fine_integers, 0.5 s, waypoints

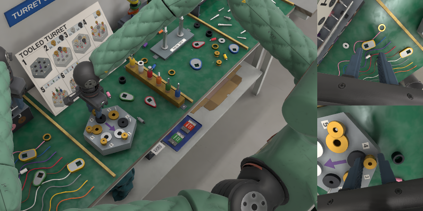R 689 291 80, 0 0 -100, 99 14 0, 29. L 785 513 231, 0 0 -100, -82 -57 0, 29. Base. Camera -23 643 1198, 42 -40 -82, -67 -74 2
68912,29135,8009,20589,23727,0,2908,78503,51282,23118,27845,-14508,34,2914,0,0,0

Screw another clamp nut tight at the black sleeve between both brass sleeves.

68932,29081,8155,12434,28853,-27,2908,78467,51286,23135,27846,-14508,42,2914,4,6,-8
